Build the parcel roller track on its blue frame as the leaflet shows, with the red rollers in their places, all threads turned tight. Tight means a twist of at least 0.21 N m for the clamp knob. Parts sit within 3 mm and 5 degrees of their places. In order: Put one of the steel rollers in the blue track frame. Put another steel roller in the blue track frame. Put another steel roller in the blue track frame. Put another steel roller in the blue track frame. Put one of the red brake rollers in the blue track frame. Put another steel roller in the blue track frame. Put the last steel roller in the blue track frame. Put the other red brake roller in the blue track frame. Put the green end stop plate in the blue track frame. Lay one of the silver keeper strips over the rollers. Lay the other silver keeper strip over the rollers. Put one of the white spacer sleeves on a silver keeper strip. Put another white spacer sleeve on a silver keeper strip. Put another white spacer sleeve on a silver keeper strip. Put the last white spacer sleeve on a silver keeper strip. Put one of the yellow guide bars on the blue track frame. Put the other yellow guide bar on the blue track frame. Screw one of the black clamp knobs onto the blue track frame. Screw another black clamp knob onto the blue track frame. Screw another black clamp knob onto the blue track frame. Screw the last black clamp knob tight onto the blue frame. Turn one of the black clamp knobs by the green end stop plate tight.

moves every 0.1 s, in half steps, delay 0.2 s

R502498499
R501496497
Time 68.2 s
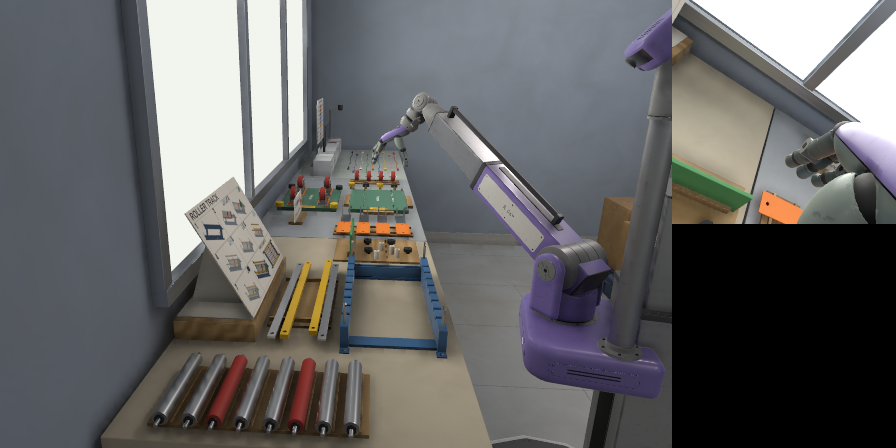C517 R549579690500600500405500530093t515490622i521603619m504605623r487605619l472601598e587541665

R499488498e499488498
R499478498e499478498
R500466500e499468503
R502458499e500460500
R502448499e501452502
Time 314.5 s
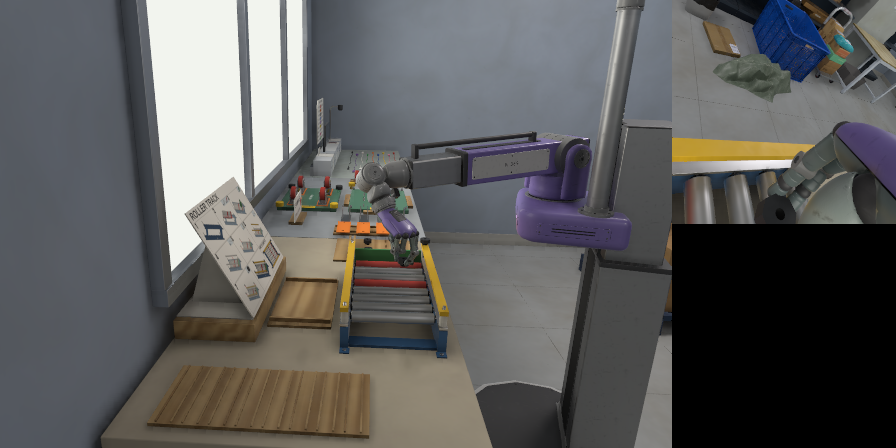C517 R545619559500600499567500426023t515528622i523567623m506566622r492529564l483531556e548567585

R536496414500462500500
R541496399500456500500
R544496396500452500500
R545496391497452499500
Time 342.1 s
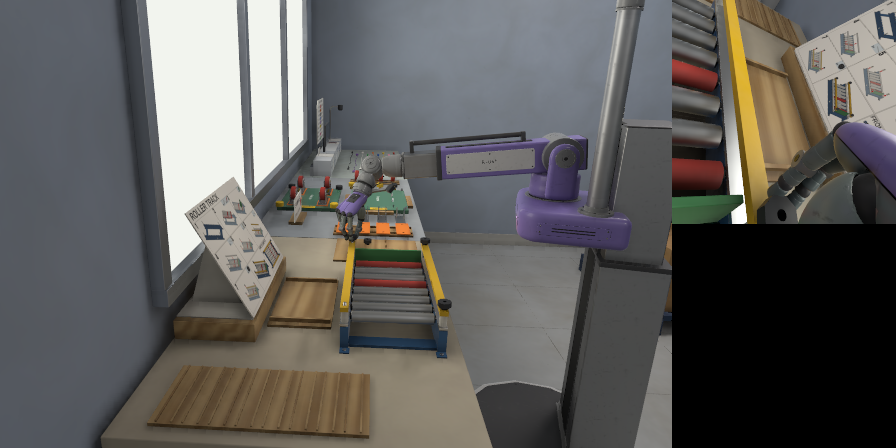C517 R516627630500600500425500434023t514528622i523566623m506567623r492528564l483531556e558574647

R502500499503610503500
R502500499503602503500
R502498499503578503500
R502498499501554502500
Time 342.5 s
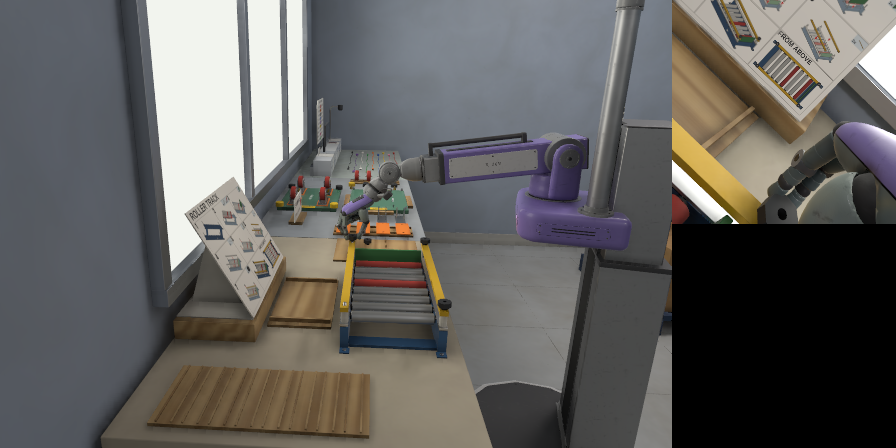C517 R516627630500600500400500506023t514529621i523566623m506567623r492528564l483531556e569573631

R502498499500528500500
hold
hold
R503498501500496500500t503515495i499491498
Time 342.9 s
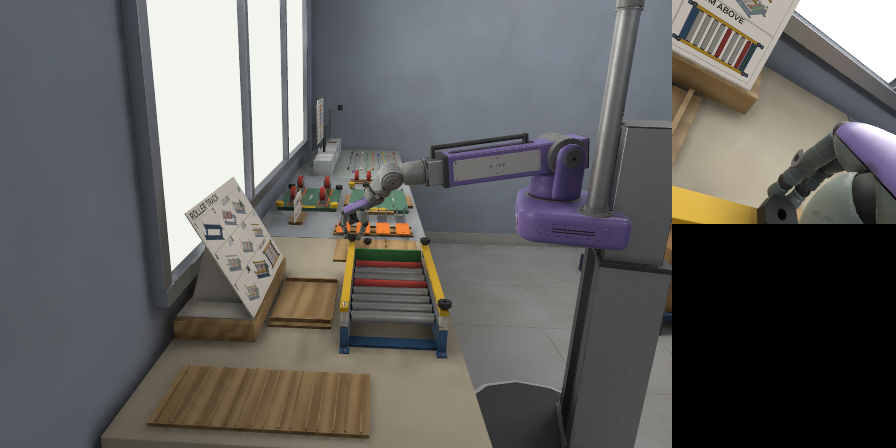C517 R515627630499600501411499545023t514529621i523566623m506567623r492528564l483531556e568574621

R503498501500494500500t502507498i500496499m500496498r500500499
R503498501500494500500t500499500i500501500m500501500r500500499l499500500
Rr499500500l500500499
Rm500501500r499500500l501500500
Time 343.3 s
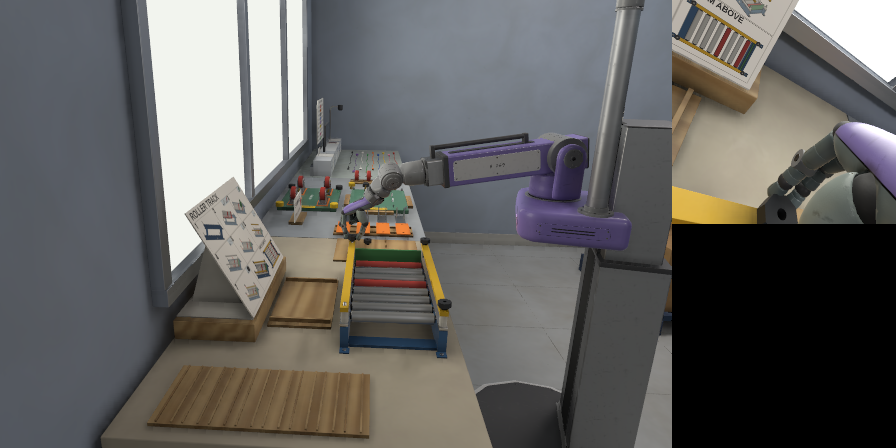C517 R515627630499600501410499544024t515528621i524567623m506568623r492528564l483531556e568574622

R498498501t500499500i500501500r500500501l501500500
R474498499499504498500t500498500i500502500m500502500r501500500
R450498497499508498500t500494500i500506500m500505500r500500502l500500502
R442500505t501492500i500509500m500508500r500501506l500500505
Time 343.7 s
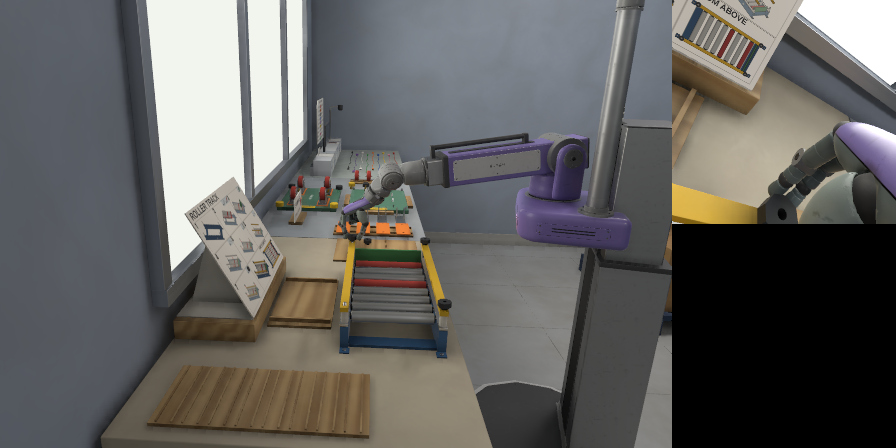C517 R515627630499600501410499543028t514526622i524568623m506570623r492528565l483531556e567574622

R449500517t502498499m500507500l500500510
R465500537t500502499l500500506
R485498551t497503499r499502505l500500506
R514498550t494504499r499502506l500500505
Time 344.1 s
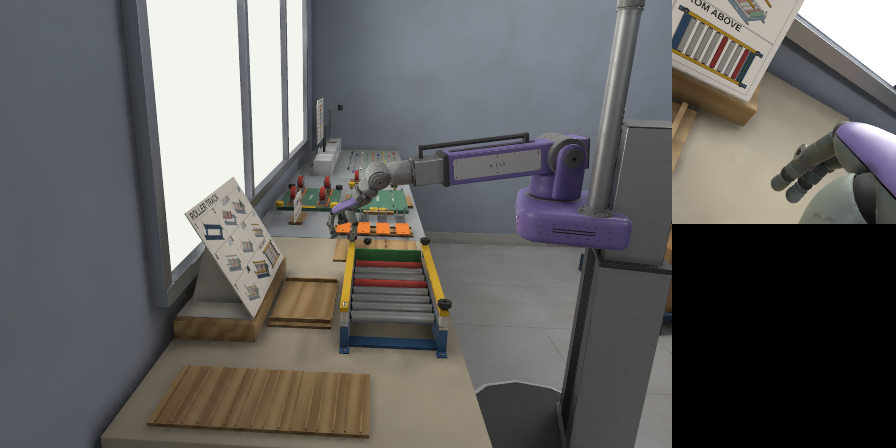C517 R506627630500600501411500546049t518513623i524577623m506577623r492529570l483531561e557574622

R540500538t491501499r499502504
R553502510t490497500r500501503l500501502
R549502484t493493501l500501502
R532500465t496491502r500500501
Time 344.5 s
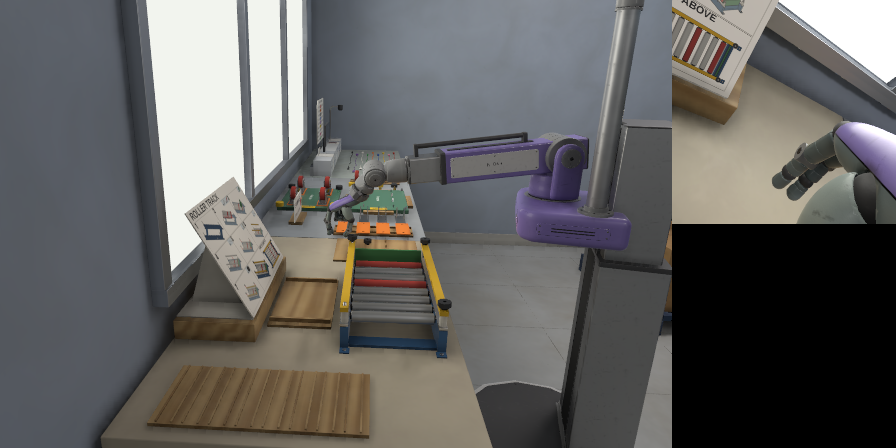C517 R506627639500600500411500547040t518523620i524578623m506578623r491531576l482530568e557573628

R512500457t500491502l500501502
R490500461t504493501
R472500470t507496501
R460500489t509500500
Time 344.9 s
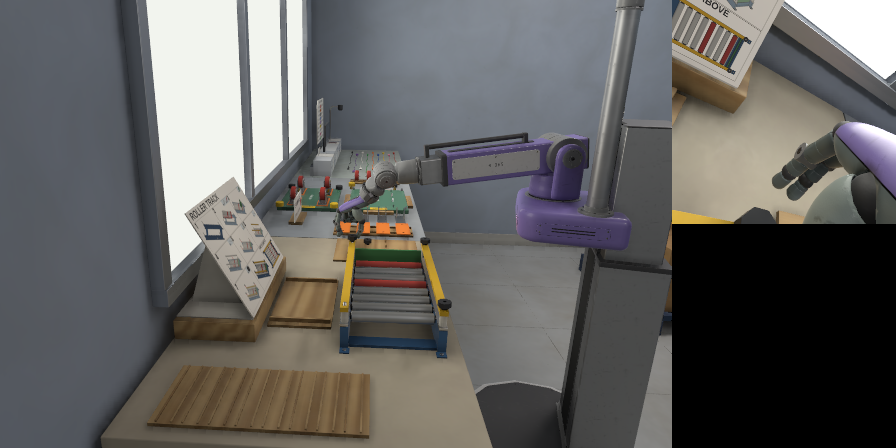C517 R512627634500600501411500546047t507516621i524578623m506578623r491531578l482531569e564574624

R455500510t509504500
R466500534498500501500t505507499
R485500551t501508499
R514498550t497508499
